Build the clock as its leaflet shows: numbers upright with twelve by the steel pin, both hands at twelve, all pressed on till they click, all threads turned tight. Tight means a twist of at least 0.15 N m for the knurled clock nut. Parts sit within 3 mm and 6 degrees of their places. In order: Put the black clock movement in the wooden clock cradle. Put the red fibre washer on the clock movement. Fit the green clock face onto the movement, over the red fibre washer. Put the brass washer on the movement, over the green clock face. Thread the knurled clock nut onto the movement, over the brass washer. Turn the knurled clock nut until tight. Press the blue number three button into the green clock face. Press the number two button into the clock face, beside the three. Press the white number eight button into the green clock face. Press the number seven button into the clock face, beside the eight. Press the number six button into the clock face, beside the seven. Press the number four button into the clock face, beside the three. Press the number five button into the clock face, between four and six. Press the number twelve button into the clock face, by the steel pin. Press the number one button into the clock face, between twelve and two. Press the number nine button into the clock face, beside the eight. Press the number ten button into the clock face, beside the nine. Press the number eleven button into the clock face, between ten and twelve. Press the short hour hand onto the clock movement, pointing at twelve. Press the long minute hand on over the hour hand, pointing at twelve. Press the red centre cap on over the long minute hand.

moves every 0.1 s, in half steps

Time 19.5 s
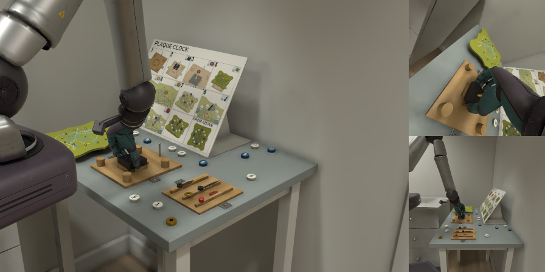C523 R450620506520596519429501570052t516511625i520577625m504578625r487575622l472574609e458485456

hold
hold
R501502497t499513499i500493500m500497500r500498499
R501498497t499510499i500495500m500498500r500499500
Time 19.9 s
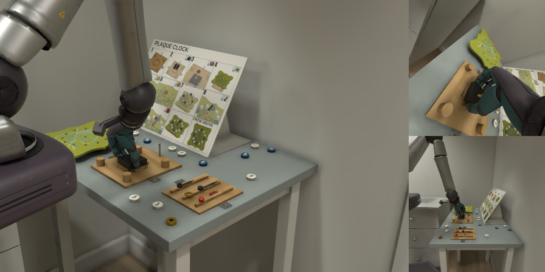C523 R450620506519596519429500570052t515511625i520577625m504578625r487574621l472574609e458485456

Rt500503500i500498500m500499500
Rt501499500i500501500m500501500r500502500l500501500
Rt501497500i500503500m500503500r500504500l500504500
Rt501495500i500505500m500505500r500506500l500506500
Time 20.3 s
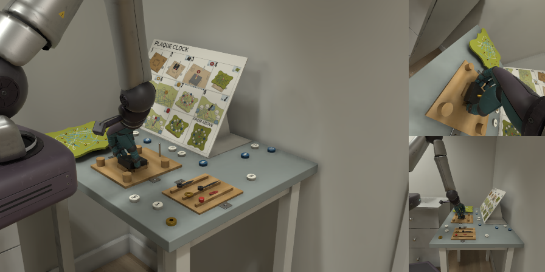C523 R450620506520596519429501570055t515509625i520579625m504580626r487576621l472575609e458485456

Rt500492500i500511500m500509500r500513500l500515500
Rt500496500i501511500
Rt500499500i501505500l501506500
R499498498l501502499
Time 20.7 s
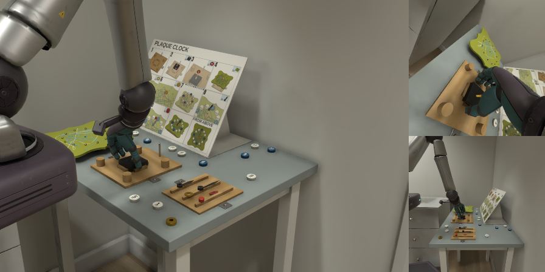C523 R450620506520596519429501570070t515504625i521590625m504588626r487589621l472590609e458485456

R499490498t500501500i500499500
R499482498
R499466498l500499500
R501454497l500500501
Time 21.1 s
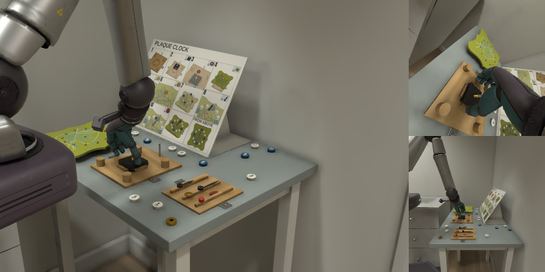C523 R450617506520596519429501570070t515504625i521589625m504588626r487589621l473590608e457483454

R501450497
R501452497
R499464498
R499474498
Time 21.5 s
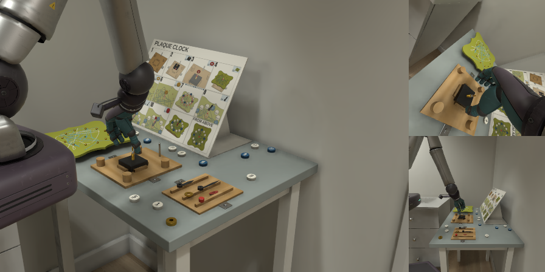C523 R450610506520596519429501570069t515504625i521589625m504588626r487589621l473589609e453477449

R499486498
hold
hold
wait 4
Ri500501500m500499499
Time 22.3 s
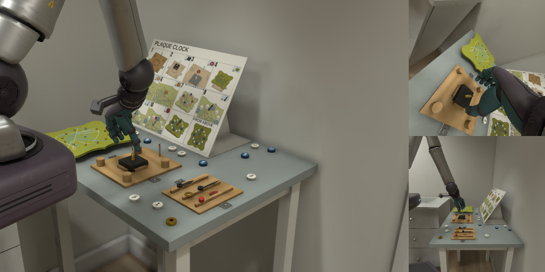C523 R450609506520596519429501570069t515504625i521589625m504588626r487589621l473589609e451476448

Rt499496500i498505500m500488496r500493499l499500500
Rt499490500i496511500m501466480r501470489l502483502
Rt500486499i495512499m502461463r502454466l506457489
Rt500488498i496510498m502472460r502463451l507452463
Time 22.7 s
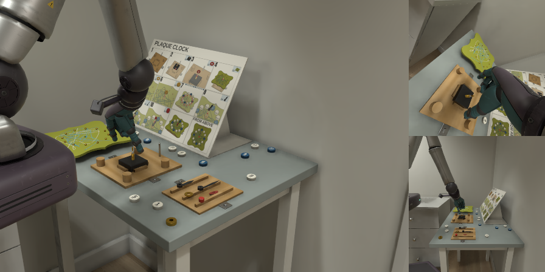C523 R450609506520596519429501570068t515494625i517600625m505554604r488556607l476566612e451476448

Rr501484460l502474451
Rt500497499r501498480l499496465
Rm500499494l499504487
Rm500500495r500500498l500501496
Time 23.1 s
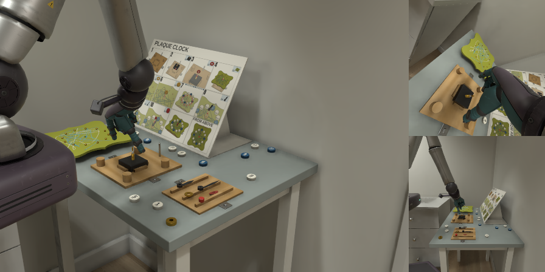C523 R450609506520596519429501570072t515488623i515605624m506543576r490540567l478539562e451476448

Rr500500499l501500498
hold
Rl501500499
hold
Rl500500499
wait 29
R506492494500504500500t500513502i500487502
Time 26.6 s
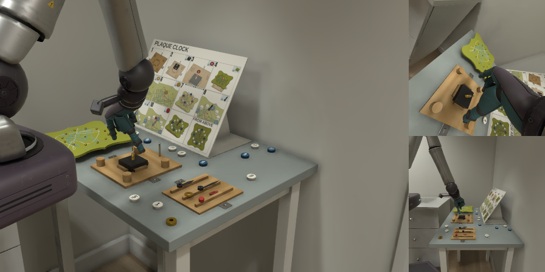C523 R450609506520596519429501570072t515488623i515605624m506543574r490540566l479539560e451476448

R512488489500508500500t500517500i500484500
R523486483501514497500t500515497i500486496
R531488478500520496500t500510492i500488487
R538492475501528493500t501511485i501488484
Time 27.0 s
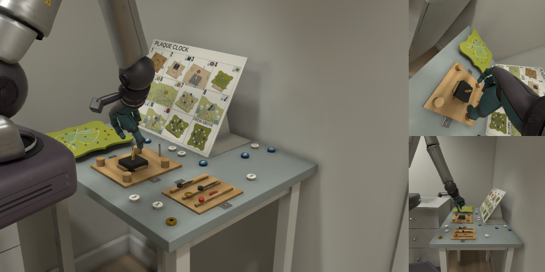C523 R454607504523596517435502576039t515508619i515582616m506543574r490540566l479539560e451475446

R544494472500536491500t501510486i501490488
R547496470501542490500t501511491i501491495
R553496467501544490500t501511496i501491499
R559498461501546490500t501506499i501495500
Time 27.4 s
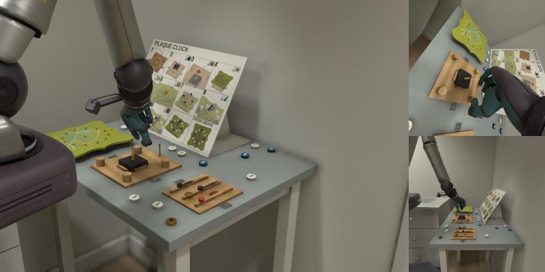C523 R463606499531594511455504589019t517523607i517569608m506543574r490540566l479539560e448473444

R564498458499546489500i500497500
R567498456499546489500
R567498456499546489500i500499500
R568498458500546488500t499499500i500499500
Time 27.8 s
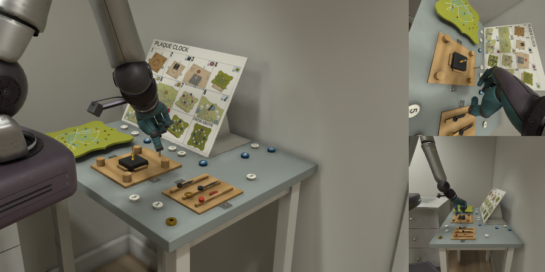C523 R473606493537593503477506597018t517523607i517568608m506543574r490540566l479539560e444472445

R568498458500546488500t500502499i501496499m500500499r500500499l500500499
R570500457500546488500t500501500i500499500m500501500r500500499l501500500
R570500457500546488500t500503499i500497499m500500499l500500499
R570500457500546488500t500502500i499502500m500500501r500500501l500500501
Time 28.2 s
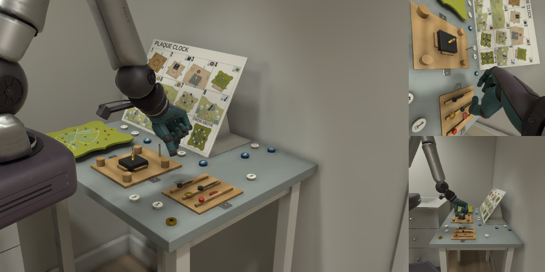C523 R486606485542590491507507600014t517526606i517566607m506544573r490540565l479539559e441472449

R568500458500546488500
R565502460499544489500i500502500
R561506462499544489500
R557510467500546491500
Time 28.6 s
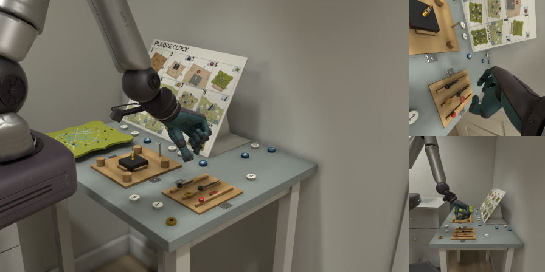C523 R497607478543588480533506594014t517527606i517568607m506543574r490540566l478539560e439475455

R552516470501546490500
R546524475500544488500
R538532477500542488500
R530536484499538489500
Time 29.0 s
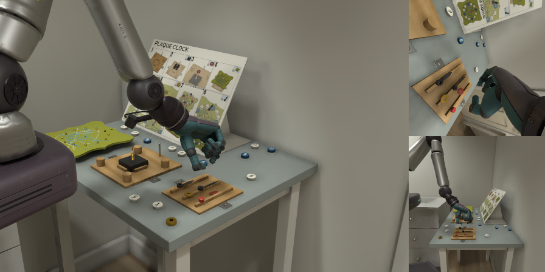C523 R504611473541586469556503583014t517527606i517568607m506543574r490540566l478539560e435482466

R522538486500534491500
R514536492501528493500
R508532493502524495500
R505526497500518496500
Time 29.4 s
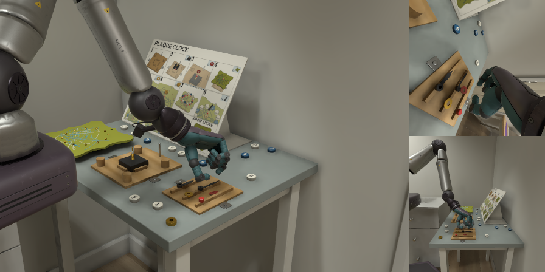C523 R506616472539584463568501574014t517527606i517568607m506543574r490540566l478539560e431492477

R503520496
R502512499499506498500
R501504497
hold
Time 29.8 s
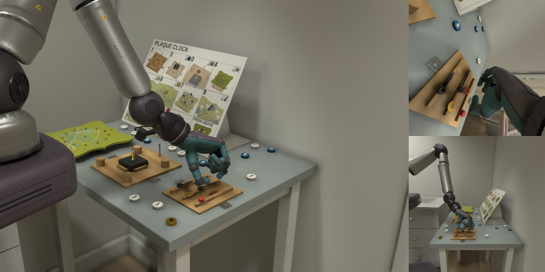C523 R507619472538584461571500570014t517527606i517568607m506543574r490540566l478539560e429497480

hold
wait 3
R501510497
R501520497503500501500
R501530497
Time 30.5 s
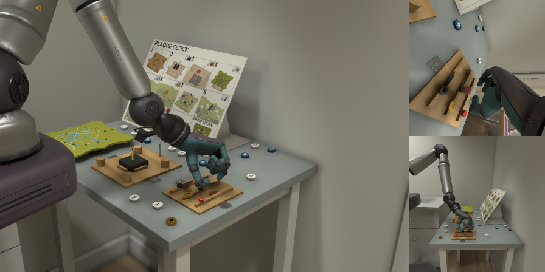C523 R507620472538584461572500570014t517527606i517568607m506543574r490540566l478539560e429498481

R501534497
R501532497501500502500
R501526497
hold
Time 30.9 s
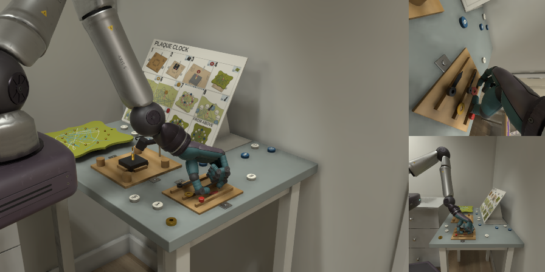C523 R507626472538584461572500570014t517527606i517568607m506543574r490540566l478539560e432502483

R501506497
hold
Rt500505500i500495500
hold
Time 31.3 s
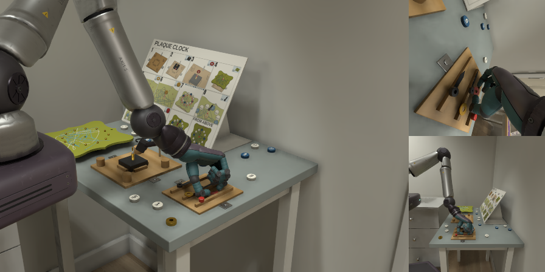C523 R507627472538584461572500570013t517528606i517567607m506543574r490540566l478539560e433503483

Rt501504500
Ri501495500
Rt500497500i500498500
Rt500499499i500498499m500500499r500500499l501500499
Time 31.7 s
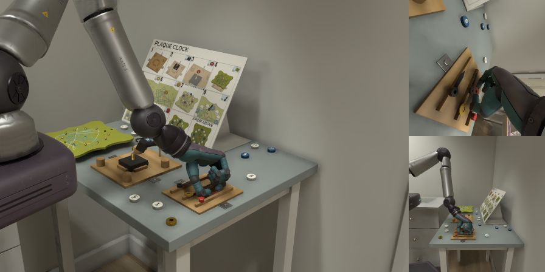C523 R507626472537584462572500570009t517529606i518562608m506543574r490540566l478539560e433502483

Rt500502498i500498498m500500497r500500497l501500497
Rt501504499i501496499m500500497
Rm500500497r500500497l501500497
Rm500500497r500500497l501500497
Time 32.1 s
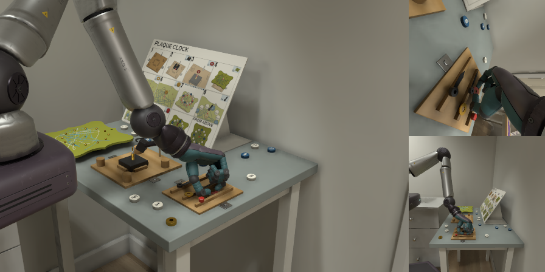C523 R507626472538584462572500570007t518530606i518562608m506543571r490540563l479539557e433502483

Ri500496498m500500497r500500497
Rm500500497r500500497l500500498
Rm500500497l500501498
R501496497
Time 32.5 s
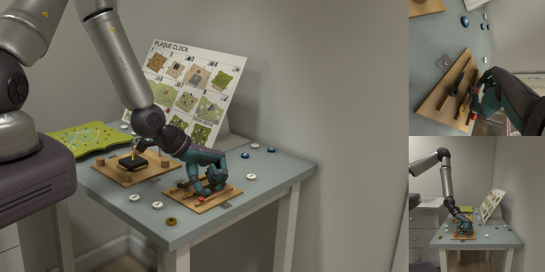C523 R507626472537584462572500570007t518531607i518562608m506544567r490540560l479540554e433502483

R501488497i501496498m500501498r500501498l500501499
R501476497501496502500
R499466498502488504500
R495458498501480506500t499503498m500500499r499501499l500501499
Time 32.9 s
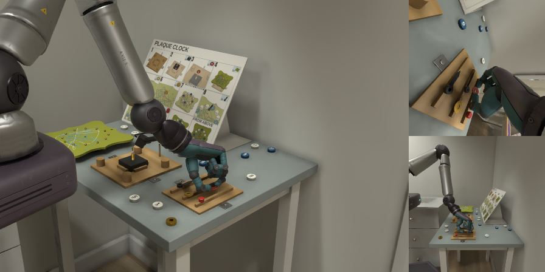C523 R507623472538585463569501572008t518531607i518562608m506544565r490541558l479541553e434499481

R490448503502470508500
R483446507501464511500
R475446513502458512500
R467452518500456513500
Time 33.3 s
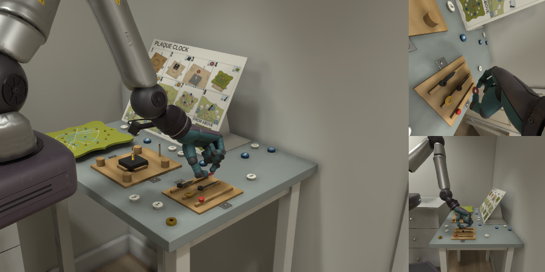C523 R504614474540587472552504585008t517531606i518562608m506544564r490541557l478541552e439486469

R459460525501454515500
R450468529501454515500
R444478535501454515500
R435486540503454514500
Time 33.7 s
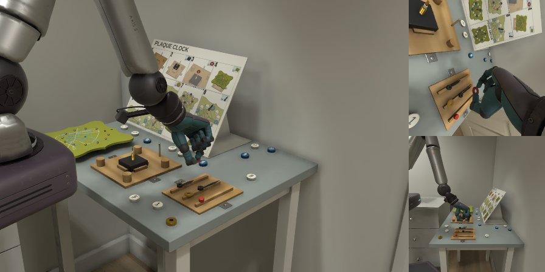C523 R496609480539591482528507596008t517531606i518562608m506544564r490541557l478541552e443477455

R431492544501454515500
R427496546501454515500
R426498547501454515500
R427498549501454515500
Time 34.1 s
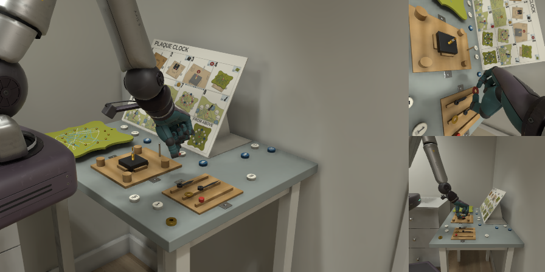C523 R483609488535594492501508600008t517531606i518562608m506544564r490541557l478541552e447474447

R427498549503454514500
R428498548501454515500
R426500547501454515500
R427500546501454515500
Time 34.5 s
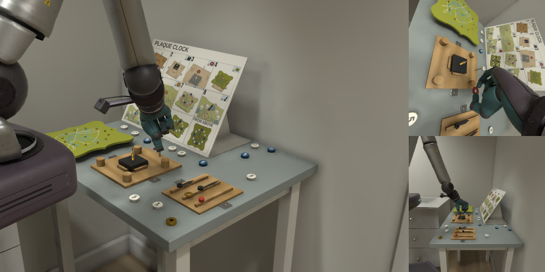C523 R471609497528596501474507596008t517531606i518562608m506544564r490541557l478541552e454474442

R428498548501456515500e560524472
R434498545503458514500e558528477
R441498541502462512500e544526492
R449500532501468511500e526520506
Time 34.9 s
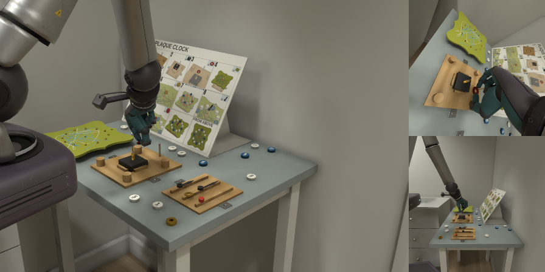C523 R460609505520598508452503588008t517531606i518562608m506544564r490541557l478541552e462478438

R457500526500472509500
R468500520501478506500
R477498512500484504500
R486498508
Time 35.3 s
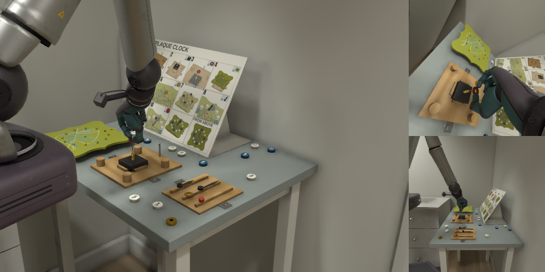C523 R454609508515598510441501581008t517531606i518562608m506544564r490541557l478541552e463479441

R492498502501496502500
R496500500501498502500
R499500498
hold
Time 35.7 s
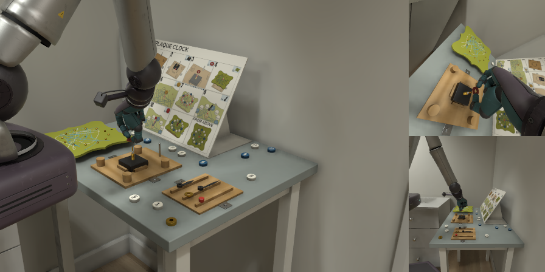C523 R454609509514598510440500580008t517531606i518562608m506544564r490541557l478541552e463480442

hold
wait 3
R502506499503500501500
R502514499507500501500
R504522500508500502500
